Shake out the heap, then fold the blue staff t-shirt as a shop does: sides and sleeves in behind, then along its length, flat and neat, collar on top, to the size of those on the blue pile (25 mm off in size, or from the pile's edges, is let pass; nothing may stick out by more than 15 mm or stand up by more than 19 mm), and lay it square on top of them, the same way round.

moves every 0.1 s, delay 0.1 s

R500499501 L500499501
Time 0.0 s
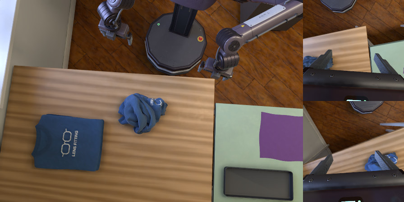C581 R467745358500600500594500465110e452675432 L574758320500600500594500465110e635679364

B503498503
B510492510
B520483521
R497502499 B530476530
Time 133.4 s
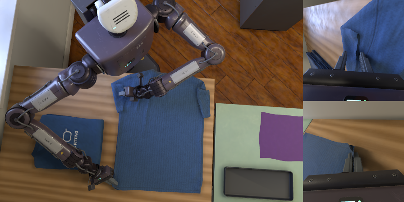C581 R458812187559560446419539455003e370735273 L464814307433574505574567495033e574747341

hold
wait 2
L499499501499500500500
L497498501
L495498502
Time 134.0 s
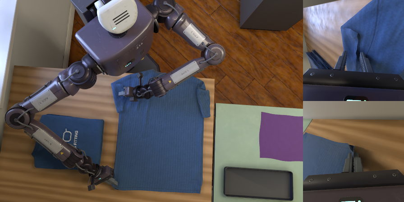C581 R458812187559561446419539455003e369735273 L464814306433574504574567495033e574747341

L493499502
L493499502
L493499501
L492500502
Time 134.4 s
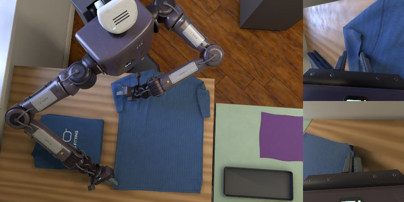C581 R458812187559561446419539455003e369735273 L462814307433574504574567495033e572748340

L492500502
L493500502
L493499502
L494499502
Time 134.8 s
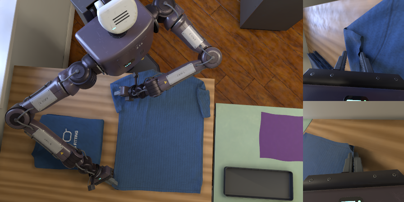C581 R458812187559561446419539455003e369735273 L458814307433574504574567495033e570749338

L496500501
L498500501
hold
hold
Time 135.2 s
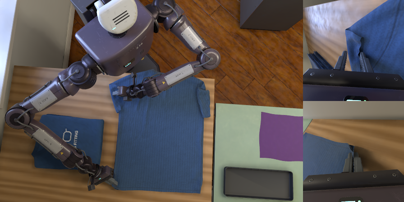C581 R458812187559561446419539455003e369735273 L456814307433574504574567495033e569749336

hold
hold
L501499502
hold
L500499501
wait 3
L501498502498502500518
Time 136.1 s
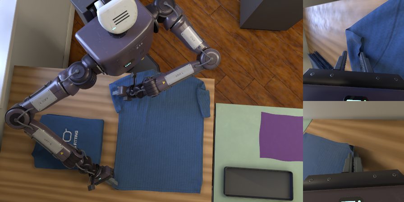C581 R458812187559561446419539455003e369735273 L456813307433574504574567495033e569749337

L502496502495505500500
L504493501492508501500
L505492501491510502500
L505492502490510502500
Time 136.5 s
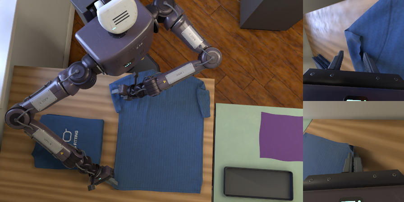C581 R458812187559561446419539455003e369735273 L458811307433574504572567482051e570748337

L504492503490511502500
L503493503490511502500e504491502
L503494502490511502500e503490501
L502495503490511502500
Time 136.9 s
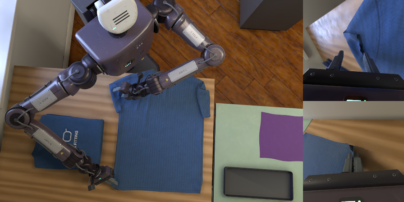C581 R458812187559560446419539455003e369735273 L459808308431572504565564460051e572744339

L502496503490511502500
L502496503490511502500
L501497503490510502500
L500499503490510502500
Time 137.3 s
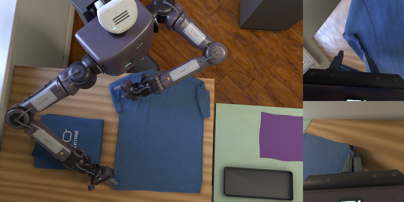C581 R458812187559561446419539455003e369735273 L460807308430571504556559442051e574741340

L500500503490511502500
L500500504490511502500
L500499504489511502500
L499499504489511502500
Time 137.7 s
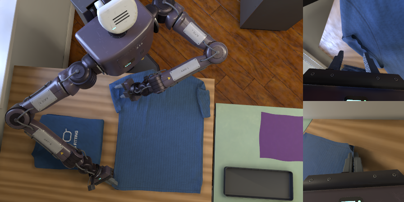C581 R458812187559561446419539455003e369735273 L460807309429570505544550426051e574740340

L498500505490510502500e499495498
L498501506490510502500
L498500505490511502500
L498500505490511501500
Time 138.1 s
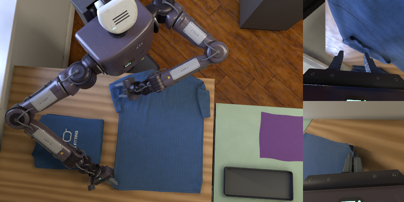C581 R458812187559561446419539455003e369735273 L459807311427568506529538412051e575739340

L497501505490511501500
L497501506490511502500
L497501506490510502500
L496502506490510502500
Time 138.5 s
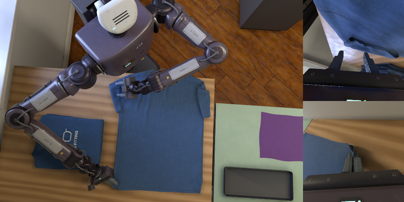C581 R458812187559561446419539455003e369735273 L458807313427568508510522403051e574737339

L495503506490511502500
L495503507490511502500
L495503507490510502500
L496502506492508502500e496496495
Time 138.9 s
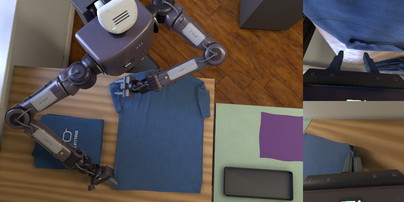C581 R458812187559561446419539455003e369735273 L456809315426567510493507400051e573737338

L497501504494506501500e496496495
hold
L500500502499501500500
hold
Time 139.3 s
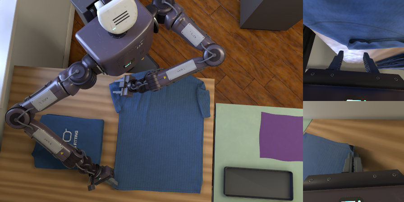C581 R458812187559561446419539455003e369735273 L455809316426567511485499401051e572736336

hold
L500501501
L500503501
L499505501
L499506501
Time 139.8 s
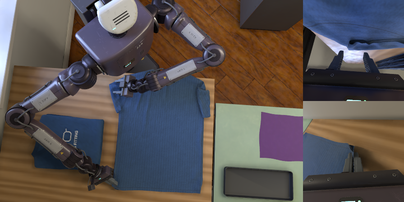C581 R458812187559561446419539455003e369735273 L455810316426567511485500401051e572737336

L500506502
L500506502
L499507501501500500500
L499507501
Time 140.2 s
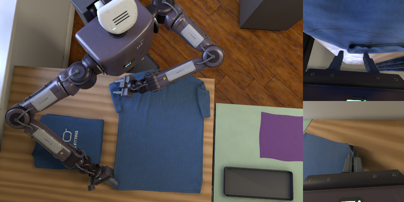C581 R458812187559561446419539455003e369735273 L454813317426567511485500401051e571739336

L500505501
L500503501
hold
hold
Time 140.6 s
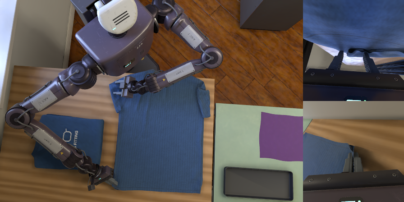C581 R458812187559561446419539455003e369735273 L454816317426567511485501401051e570740335

hold
L499499499500500500490
L499499497500500500490
L499500496500500500490
L499500495499500500490
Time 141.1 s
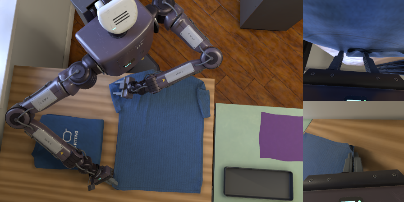C581 R458812187559561446419539455003e369735273 L454816316426566511485501401045e570740335

L499499495499500500490
L500499495500500499490
L500500495500500499490
L499500497500500500490
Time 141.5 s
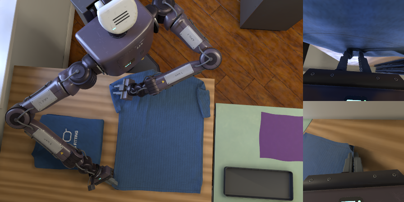C581 R458812187559561446419539455003e369735273 L453816313426567511485500401025e569740334

L499500499500500500490
L500500501500500500493
L500499501500500500494
hold
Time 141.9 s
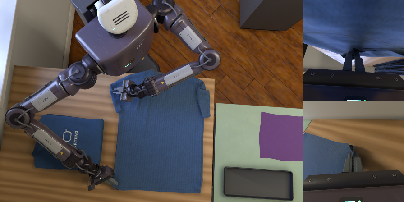C581 R458812187559561446419539455003e369735273 L453816312427567511485501401006e568740333

L500500501
hold
hold
hold
R501496501500501502500 L503495501
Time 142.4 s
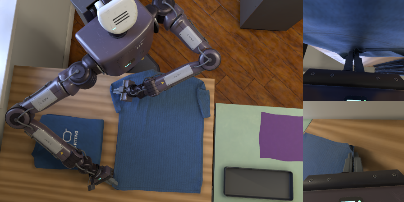C581 R458812187559561446419539455003e369735273 L453816312427567511485501401003e568740333

R503494501501502503500 L505489501
R506492501501502505500 L508483500e507486506
R507492501501503506500 L511479499e508483507
R509491501502504506500 L512478499
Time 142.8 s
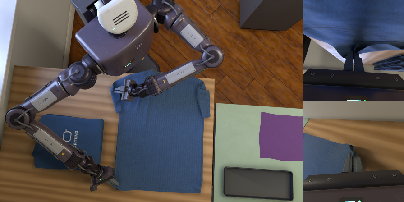C581 R460810187554564445416535458003e370735272 L456810311427567511485500401003e570737335

R509491501502504507500 L512479499499501500500
R508491500501504507500 L512479498
R508491500501504507500 L513479498
R509492500502503507500 L513480499
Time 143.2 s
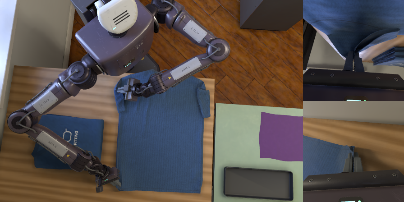C581 R463806186543571444411527464003e373734268 L462801310427567511485500401003e574730339

R509492501502503507500 L514480499
R509493501501504506500 L514481499500502500500
R510493500501504506500 L515480498500504500500e504483508
R510493500501503506500 L516479498500505500500
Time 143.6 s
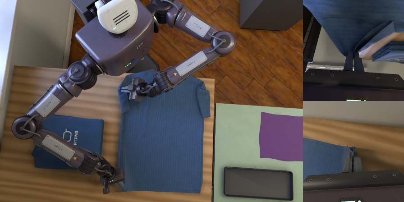C581 R467804186533576444407519470003e378733261 L468792309427567513483500402003e578725344

R510493500501503506500 L516478497500505499500
R511493500502504506500 L516478498500505499500
R511493500502504507500 L517479498500505499500
R511494500501504507500 L518481498499506500500
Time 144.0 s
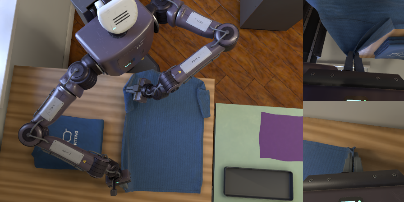C581 R472801186525579444404512474003e387731254 L474784308429568517476500403003e579717348

R511495501501503506500 L519484498499506500500
R511496501501503506500 L519487498500505499500
R511497500502504506500 L518491498500505499500
R510498500502504506500 L518496498500506499500
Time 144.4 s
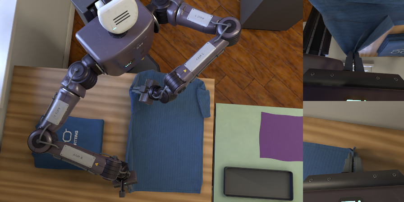C581 R477800185514582445402503479003e397728247 L483776306431569523468499405003e579711352

R510499501501503506500 L519500498499506499500
R510501501501503506500 L520505498499506498500
R510502501501503506500 L520508499499506498500
R510503501501503506500 L521511499499507498500e492488495
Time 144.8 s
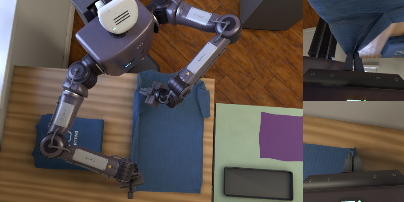C581 R481800185503585447401494484003e409726242 L491777304435570528460499408003e578707352

R510504501501503506500 L521514499499507498500e490489493
R510504501501503506500e533495495 L520515498499506498500e491492492
R510504501502503506500e534493496 L521516498499506499500e491494491
R510504500501503506500e532495498 L521516499499506499500
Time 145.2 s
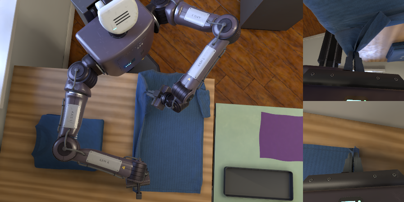C581 R486802185493585449402485489003e422724240 L501783303440572534451499413003e575703350

R509505501501504506500e533498499 L520516500499506498500
R508504501501504506500e531498501 L519516499499505498500
R507504501501503506500e531498502 L518516499500504499500
R508504501501503505500e531499503 L518515499500503499500
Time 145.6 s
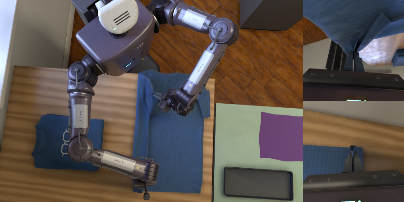C581 R490805184481585451403475494003e435722239 L511791302444574538443499418003e571701346

R508504501501503505500e531501504 L518515499
R507505501501503506500e531502506 L518515500
R507505501501503506500e532504507 L517516500
R507505501501503505500e531505508 L516517499
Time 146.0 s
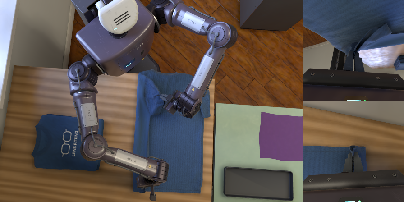C581 R494807184472584454405467498003e448722241 L519798301446574539441500419003e570702344

R506506501501503505500e531508509 L516517499
R506506501501503505500 L516517500
R505506501502503505500 L516517500
R505506501501502506500 L516518500
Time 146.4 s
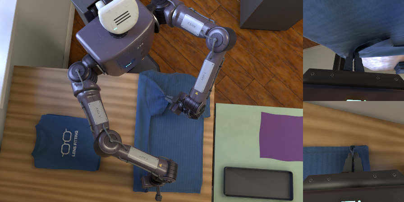C581 R497811184463583458408460502003e460725244 L526806300445574539441500419003e569705341

R505506502501502506500 L515518499e502518493
R503504502501502504500e530515517 L512515500e502513495
R502502502500502502500e523511514 L508510501e501511496
R501499502e514507508 L503504501
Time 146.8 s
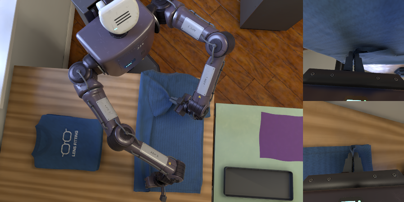C581 R499813183456581461412453504003e472731250 L533813300445574539441500419003e570710339

R499499502500500501500
R498499502 L499500501
R498500503500500500500 L500500501
hold
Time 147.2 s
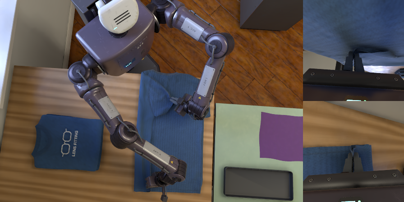C581 R499814183455580461412453504003e475732252 L533814300446574539441500419003e570712338

hold
R498499502500500500533 L501499503500500500540
L502499505500500500540
R499499502 L503499507500500500540e504505503
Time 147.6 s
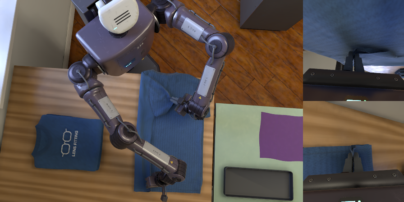C581 R499814183455580461412453504003e475732252 L533814300446574539441500419003e570712338

R500499502 L504500508500500500540e505506504
R503499502 L504500507500500500531e503505502
R506498502 L503499505e502503501
R508498502
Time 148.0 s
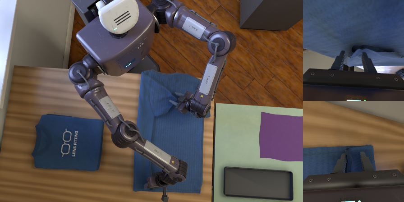C581 R501814183455580461412453504036e477733253 L535814303446574539441500419043e573713341

R509496502
R505496503
R500497503e505502506
Re500498501
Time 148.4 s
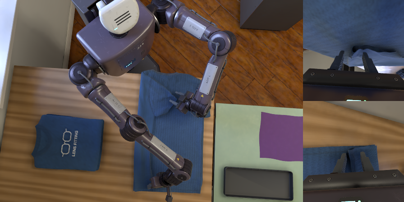C581 R505813183455580461412453504036e484739259 L536814303446574539441500419046e573713341

hold
hold
hold
R499490503 L504490498
R502481504 L508480494
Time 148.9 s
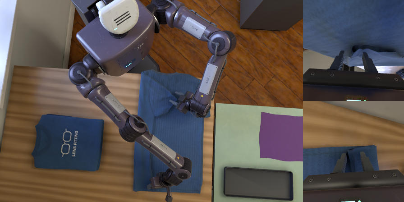C581 R505813183455580461412453504036e484738259 L535814303446574539441500419046e573713341

R506476505499500499500e505486504 L512476493498501500500
R507477504498499497500 L515476494496502500500
R507483504498498495500 L516480496493504499500
R509490504497497493500 L514486497489507498500
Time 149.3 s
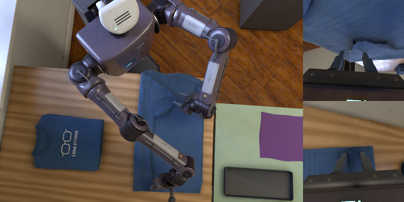C581 R508805183456580460411454504036e484730259 L540806300446575538441498420046e571707342

R511493503496497493500 L513490498487508497500e505492512
R511494504496497492500 L513491499487508497500e509497514
R512495505496496492500 L513491500487508498500e509498514
R512495504496496492500 L512492499487508498500e509498515
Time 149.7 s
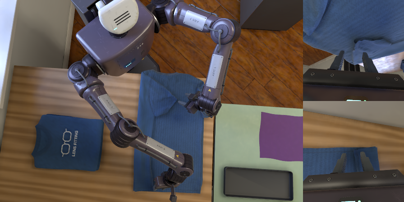C581 R513801184468582453406465502036e476720254 L547800298453583529431486429046e574702349

R512496504496497492500 L511493499488508497500e509500515
R513495504496497492500 L512494500488508497500
R514496504496496492500 L512494499487508498500e508500517
R514497505496496492500 L512495499487508498500e510503518
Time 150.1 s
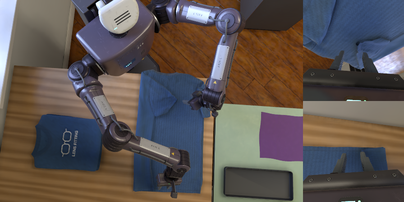C581 R519799186481582447403477499036e470714251 L553796297459590518422476442046e578700357

R515497505496497492500e492503495 L512496500488507498500e509503518
R516497504496497492500e492508494 L513497500488507498500
R516499504496496492500 L514497499487508497500e508504519
R518499504495496492500 L514497500487508497500e509508519
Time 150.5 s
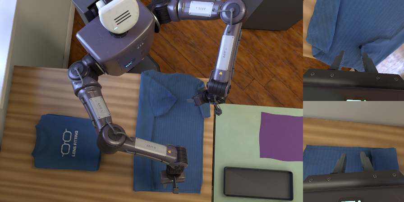C581 R527798187494581441401489495036e465714248 L559795297463593504415469457046e582701367

R520498504495496492500 L515498500489508497500
R522499504496495494500 L517500500491508496500
R525501503496493496500 L519502499495508493500e500501499
R530503503496492498500e513515503 L520504499500509489500e498502489
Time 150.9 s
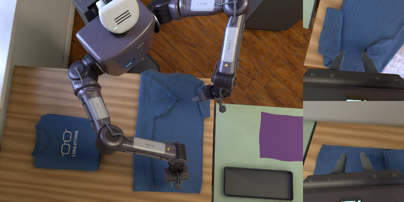C581 R536798189507576436401499488036e464714248 L566794296468595492409467474046e585702375

R534505503495491498500 L521507498502509488500
R537508503495491498500 L523510498502509488500e495500481
R541508504495491499500 L524512499502509487500e497504483
R543508504495491499500 L524512500502508488500e497505484
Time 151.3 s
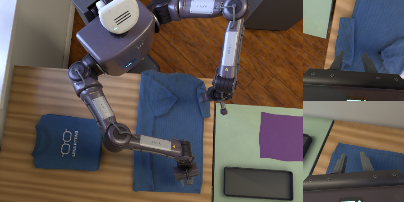C581 R551801190518572432403501475036e471720250 L576798295484599497402484487046e584702370

R535506504496492499500 L520511500501507491500e499507487
R524504503497495499500 L514508500501505493500e501509491
R511502501498497499500 L506503500e501507494
R502500501 L500500500500501498500
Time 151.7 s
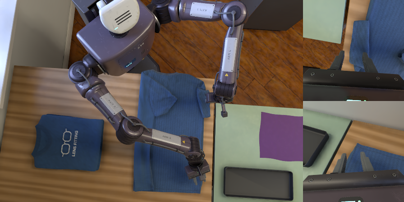C581 R568804191526567431406500465036e482727257 L586803295498600500400498497046e584705365

hold
hold
hold
hold
